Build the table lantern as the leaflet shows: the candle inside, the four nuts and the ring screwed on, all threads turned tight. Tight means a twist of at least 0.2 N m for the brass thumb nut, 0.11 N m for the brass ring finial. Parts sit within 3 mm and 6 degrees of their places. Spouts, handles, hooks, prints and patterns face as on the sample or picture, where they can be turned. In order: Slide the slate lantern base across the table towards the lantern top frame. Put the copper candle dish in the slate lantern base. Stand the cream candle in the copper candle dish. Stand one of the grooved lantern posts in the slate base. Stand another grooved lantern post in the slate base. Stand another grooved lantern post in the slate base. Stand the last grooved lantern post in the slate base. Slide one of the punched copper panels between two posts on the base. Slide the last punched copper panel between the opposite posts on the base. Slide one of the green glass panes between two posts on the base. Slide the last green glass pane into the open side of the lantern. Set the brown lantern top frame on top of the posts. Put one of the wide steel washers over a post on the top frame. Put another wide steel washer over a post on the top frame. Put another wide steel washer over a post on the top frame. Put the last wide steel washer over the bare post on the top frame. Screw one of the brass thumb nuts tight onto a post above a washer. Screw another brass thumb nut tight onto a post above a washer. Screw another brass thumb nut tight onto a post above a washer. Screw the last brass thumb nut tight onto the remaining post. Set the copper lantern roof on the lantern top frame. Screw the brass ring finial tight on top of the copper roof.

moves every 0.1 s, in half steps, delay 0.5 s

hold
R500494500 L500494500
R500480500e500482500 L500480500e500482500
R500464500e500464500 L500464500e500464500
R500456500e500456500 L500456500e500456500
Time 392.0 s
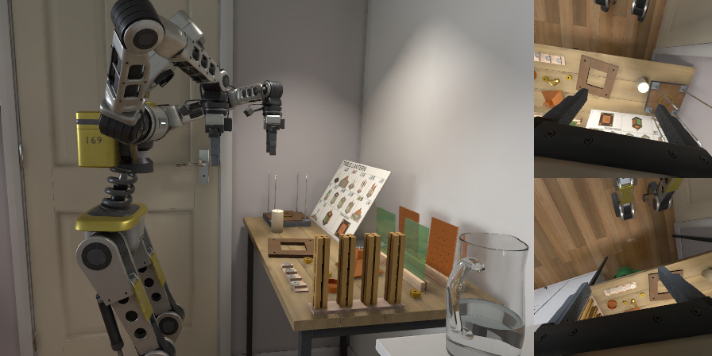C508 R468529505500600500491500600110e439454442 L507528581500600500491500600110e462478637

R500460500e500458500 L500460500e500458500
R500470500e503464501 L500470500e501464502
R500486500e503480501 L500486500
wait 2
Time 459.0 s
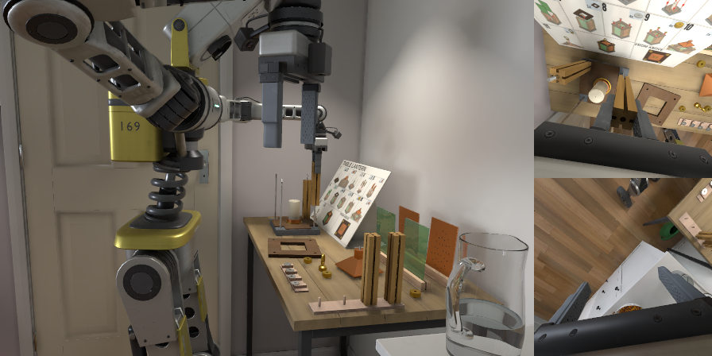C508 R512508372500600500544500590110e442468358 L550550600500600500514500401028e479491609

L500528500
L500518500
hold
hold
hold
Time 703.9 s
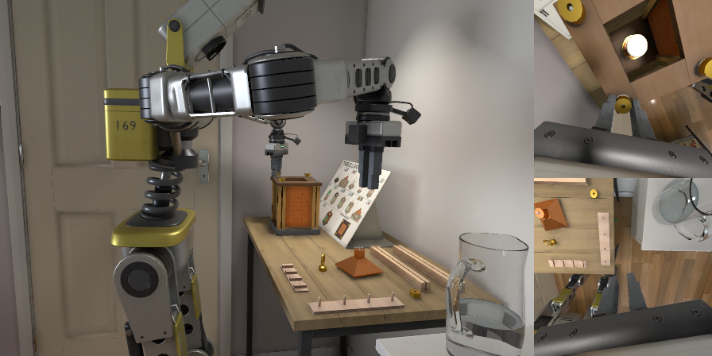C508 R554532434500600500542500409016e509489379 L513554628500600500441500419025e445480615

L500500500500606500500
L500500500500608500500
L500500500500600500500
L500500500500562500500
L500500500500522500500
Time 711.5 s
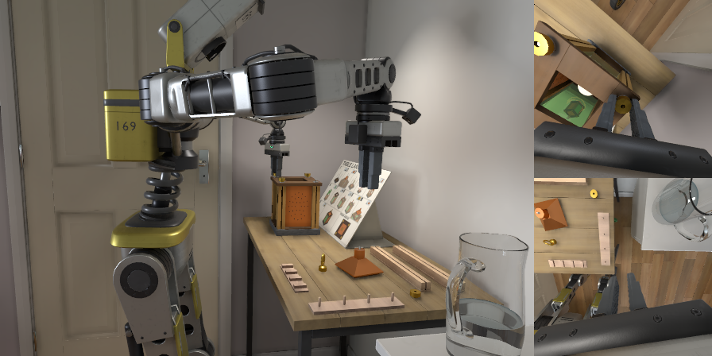C508 R554532434500600500542500409016e509489379 L514554628500600500445500584024e445481615

hold
L500500500500492500500
L500500500500452500500
L500500500500412500500
L500500500500394500500
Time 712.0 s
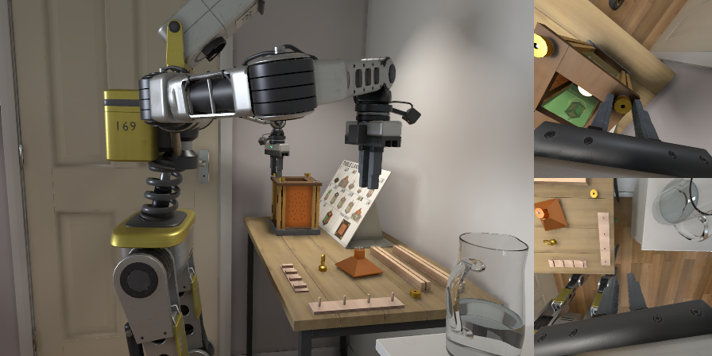C508 R554532434500600500542500409016e509489379 L514554628500600500445500584032e445481615

L500500500500392500500
L500500500500392500500
L500500500500390500500
L500500500500390500500
L500500500500392500500
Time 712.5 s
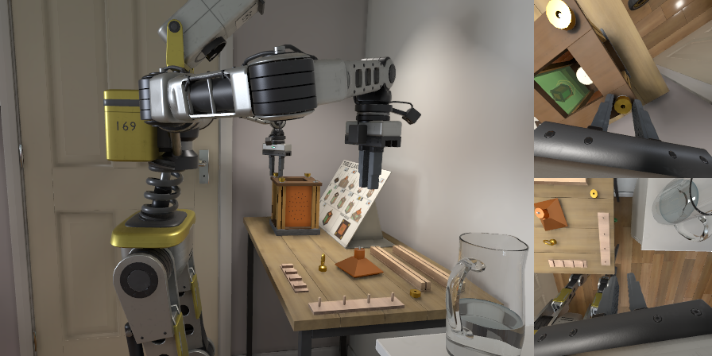C508 R554532434500600500542500409016e509489379 L513554628500600500409500542032e445481615

L500500500500392500500e498506501
L500500500500390500500
L502500499500390500500
L500500500500390500500
L500500500500392500500
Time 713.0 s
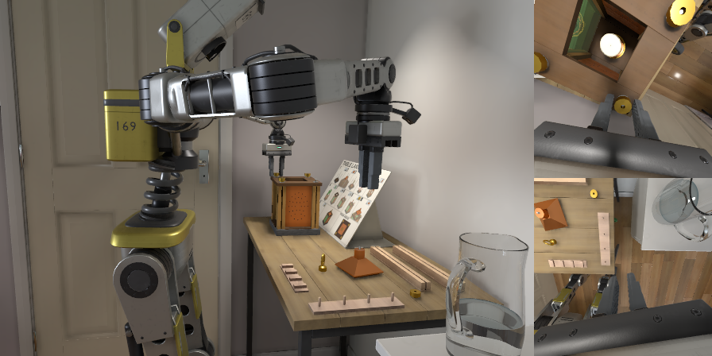C508 R554532434500600500542500409016e509489379 L514554628500600500418500443032e445480615

L500500500500392500500
L500500500500390500500
L500500500500390500500
L500500500500392500500
L500500500500392500500
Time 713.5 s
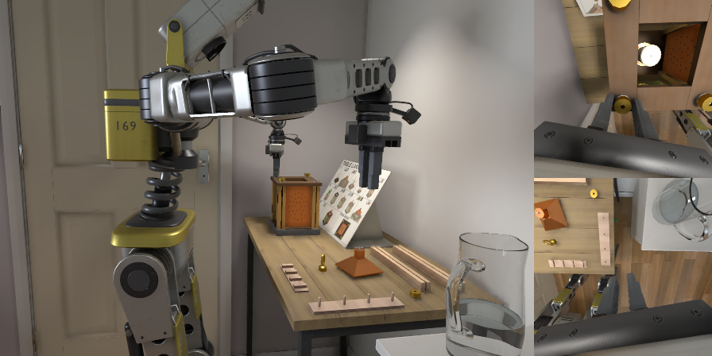C508 R554532434500600500542500409016e509489379 L514554628500600500509500400032e445480615

L500500500500390500500
L500500500500390500500
L500500500500392500500e498506501
L500500500500392500500
L500500500500390500500
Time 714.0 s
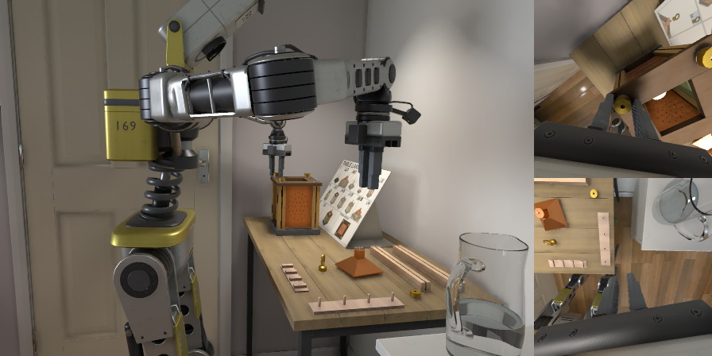C508 R554532434500600500542500409016e509489379 L514554628500600500591500458032e445479615

L500500500500390500500
L500500500500392500500
L500500500498400501500
L500500500498436501500
L500500500500478500500
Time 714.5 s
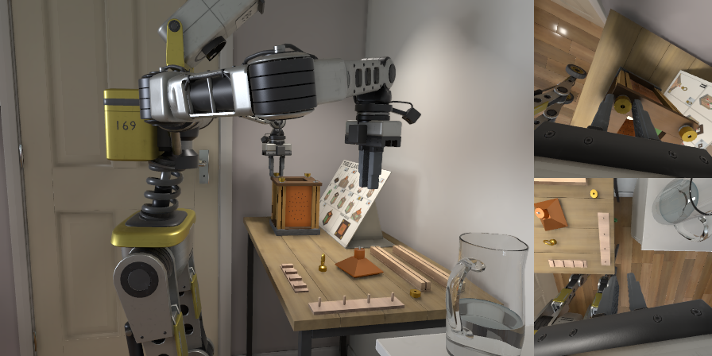C508 R554532434500600500542500409016e509489379 L514554628501600500588499548032e445480615

hold
hold
L500500500500500500481
hold
hold
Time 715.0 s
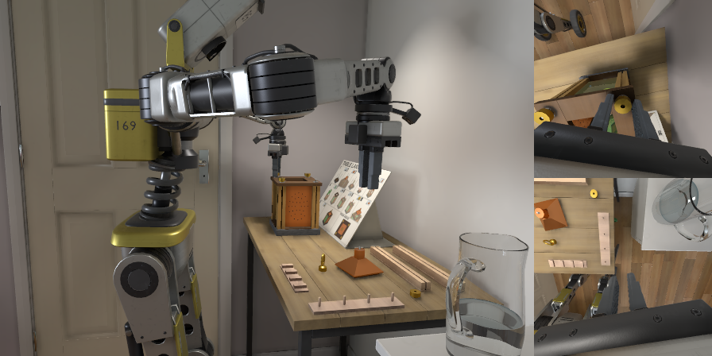C508 R554532434500600500542500409016e509489379 L514554628500600500526500597032e445479615

hold
L500500500500526500500
L500500500500570500500
L500500500500600500500
L500500500500608500500
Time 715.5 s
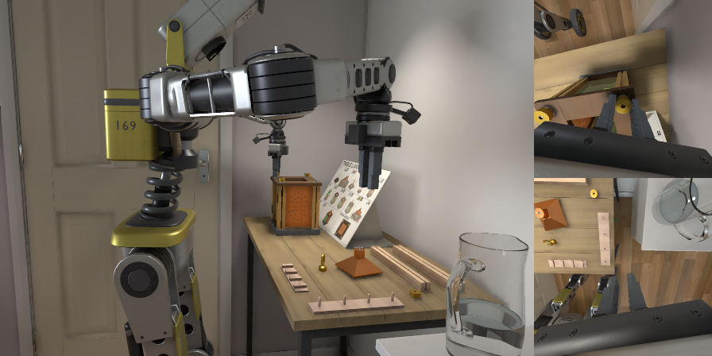C508 R554532434500600500542500409016e509489379 L514554628500600500526500597024e445479615

L500500500500608500500
L500500500500608500500
L500500500500610500500
L500500500500610500500
L500500500500608500500
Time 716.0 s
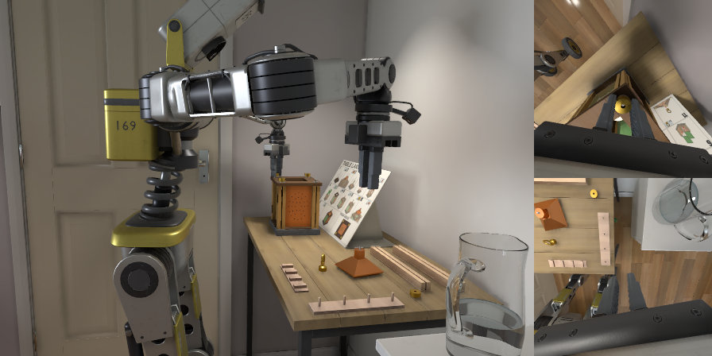C508 R554532434500600500542500409016e509489379 L514554628500600500573500568024e445479615

L500500500500608500500
L500500500500610500500
L500500500500610500500
L500500500500610500500e498508501
L500500500500610500500
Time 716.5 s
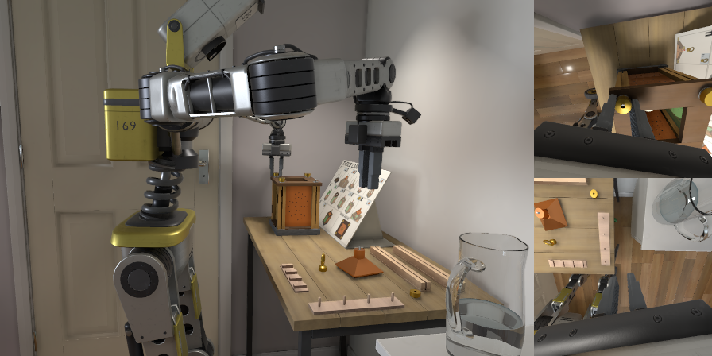C508 R554532434500600500542500409016e509489379 L513554628500600500592500462024e445479615

L500500500500608500500
L500500500500608500500
L500500500500610500500
L500500500500610500500
L502500499500610500500
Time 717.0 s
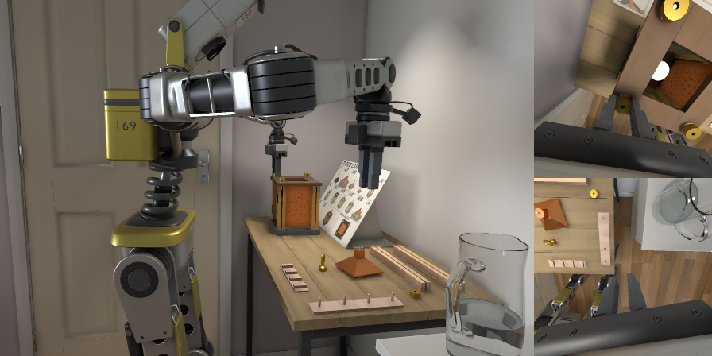C508 R554532434500600500542500409016e509489379 L513554628500600500523500403024e445480615

L502500499500610500500
L500500500500608500500
L500500500500608500500
L500500500500610500500
L500500500500610500500
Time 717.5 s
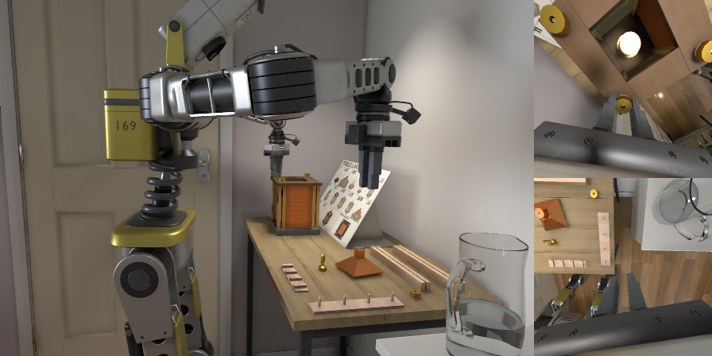C508 R554532434500600500542500409016e509489379 L513554628500600500427500431024e445480615

L500500500500608500500
L500500500500608500500
L500500500500584500500
L500500500500540500500
hold
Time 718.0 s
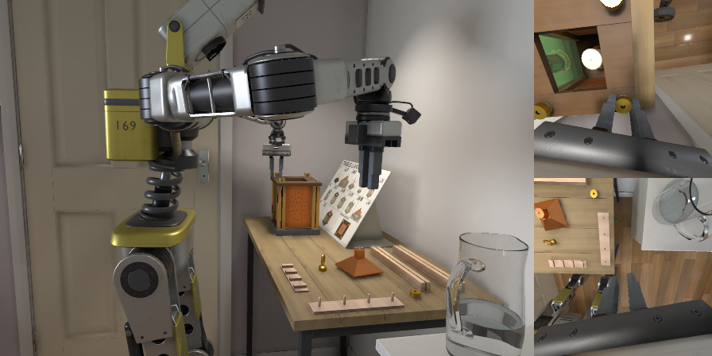C508 R554532434500600500542500409016e509489379 L514554628500600500404500528024e445480615

L500500500500502500500
hold
hold
L500500500500500500510
L500500500500500500508
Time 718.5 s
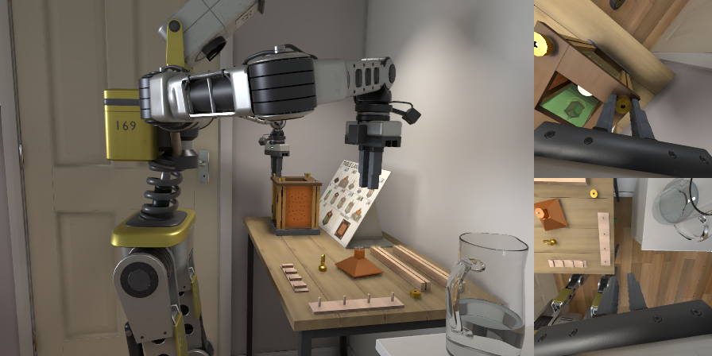C508 R554532434500600500542500409016e509489379 L514554628500600500444500583024e445481615

hold
hold
L500500500500474500500
L500500500500430500500e498508501
L500500500500400500500
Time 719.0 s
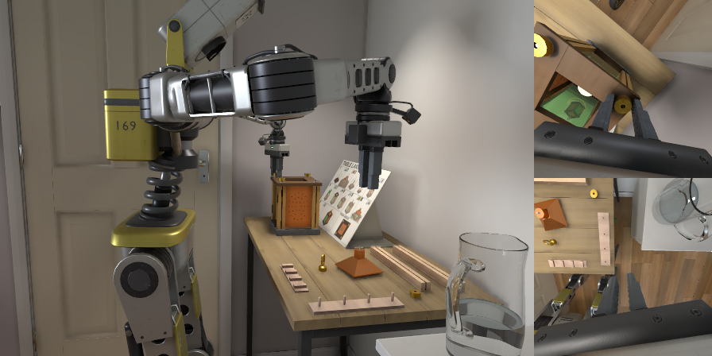C508 R554532434500600500542500409016e509489379 L514554628500600500445500584034e445481615

L500500500500392500500
L500500500500392500500
L500500500500392500500
L500500500500390500500
L500500500500390500500
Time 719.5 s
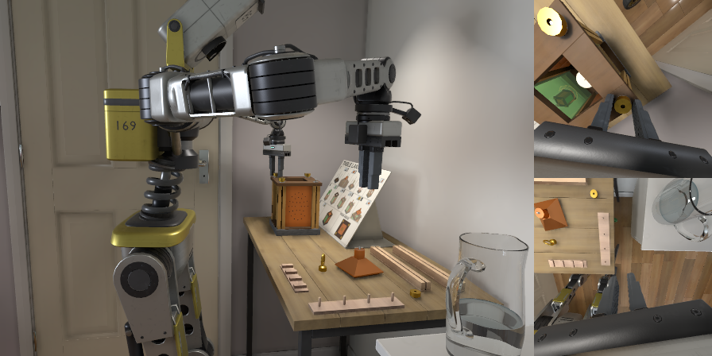C508 R554532434500600500542500409016e509489379 L514554628500600500414500551032e445481615

L500500500500392500500
L500498500500392500500
L500498500500390500500
L500500500500390500500
L500502500500390500500
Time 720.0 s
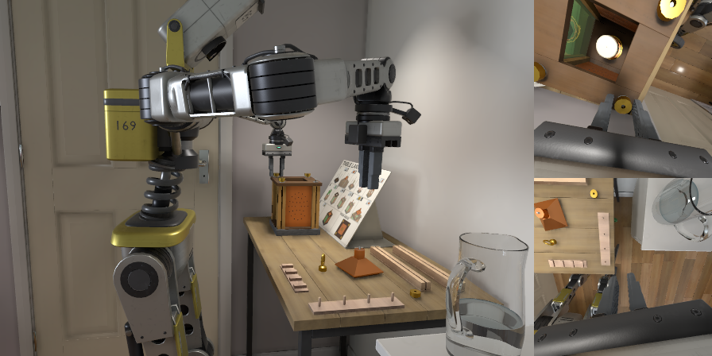C508 R554532434500600500542500409016e509489379 L514555628500600500413500451032e445481615

L500500500500392500500
L500500500500392500500
L500500500500390500500
L500500500500390500500e500502500
L500500500500392500500
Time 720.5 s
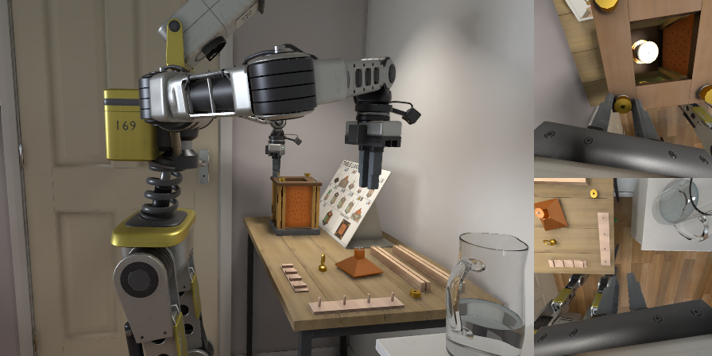C508 R554532434500600500542500409016e509489379 L514554628500600500488500401032e445480615

L500500500500392500500
L500500500500390500500
L500500500500390500500
L500500500500392500500
L500500500500392500500e498506501
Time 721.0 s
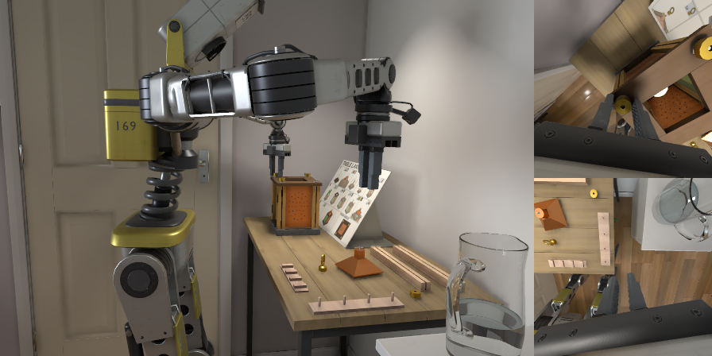C508 R554532434500600500542500409016e509489379 L514554628500600500580500440032e445480615

L500500500500390500500
L500500500500390500500
L500500500498392501500
L500500500500416500500
L500500500500460500500
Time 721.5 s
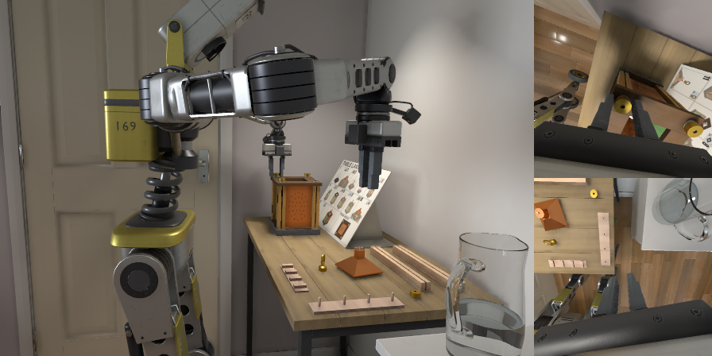C508 R554532434500600500542500409016e509489379 L514554628500600500592500539032e445479615

hold
hold
hold
L500500500500500500481
hold
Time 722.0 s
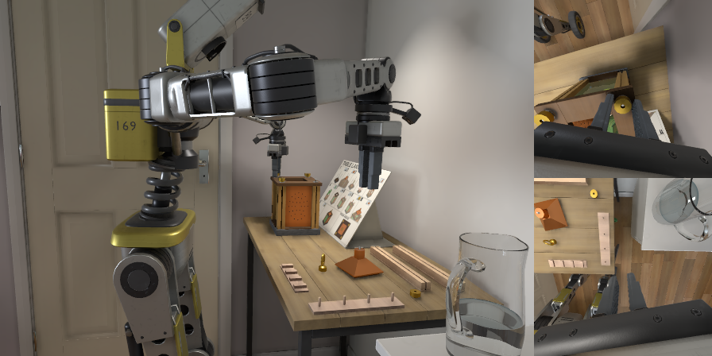C508 R554532434500600500542500409016e509489379 L514554628500600500527500596032e445479615

hold
hold
L500500500500526500500
L500500500500570500500
L500500500500598500500
L500500500500608500500
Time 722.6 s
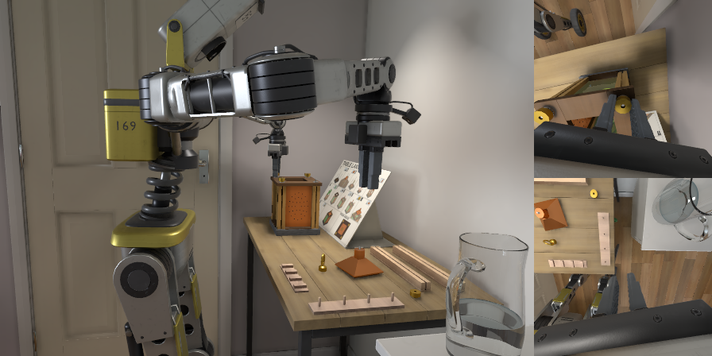C508 R554532434500600500542500409016e509489379 L514554628500600500526500597024e445479615

L500500500500610500500
L500500500500608500500
L500500500500608500500
L500500500500610500500
L500500500500610500500
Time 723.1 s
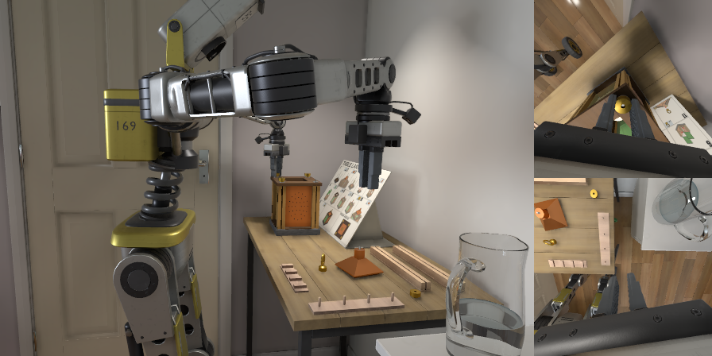C508 R554532434500600500542500409016e509489379 L514554628500600500580500560024e445479615

L500500500500610500500
L500500500500610500500
L500500500500608500500
L500500500500608500500
L500500500500610500500
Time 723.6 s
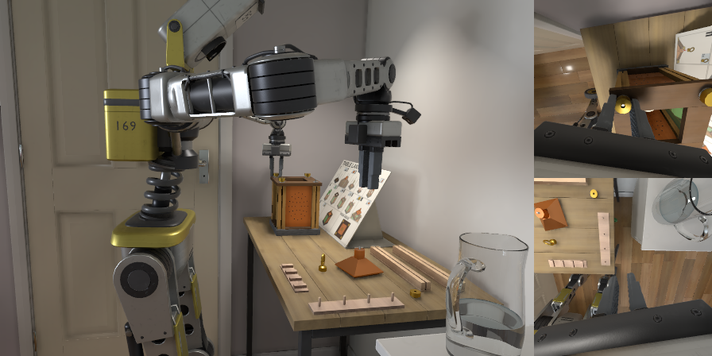C508 R554532434500600500542500409016e509489379 L513554628500600500592500461024e445480615

L500500500500610500500
L500500500500610500500
L500500500500608500500e498508501
L500500500500608500500
L502500499500610500500
